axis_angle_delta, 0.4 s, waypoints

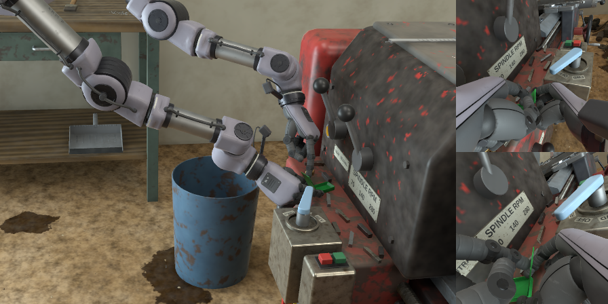R 713 -43 8, 72 53 -45, 53 -84 -13, 14, tips 15 25 124, 22 65 126, 5 44 63, -12 42 56, -28 39 51. L 646 -12 59, -28 -27 -92, -87 48 12, 0, tips 32 -78 95, 26 -110 121, 5 -40 64, -11 -37 59, -27 -36 55. Base. Camera 652 -1373 744, -10 89 -44, 99 14 6

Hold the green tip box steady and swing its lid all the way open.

right position: 0.0 0.0 0.0; rotation: -0.94 -0.02 0.33 0.1; gripper: 0.0; thumb: 0.2 0.9 -0.2; index: -0.1 -0.9 -0.3; middle: 0.0 0.1 0.0; ring: 0.0 0.1 0.0; little: 0.0 0.1 -0.1
left position: -1.1 -1.0 -0.9; rotation: 0.28 0.78 -0.56 2.1; index: 0.0 0.0 0.0; middle: 0.0 0.0 0.0; ring: 0.0 0.0 0.0; little: 0.0 0.0 0.0
base: 0.0 0.0 0.0
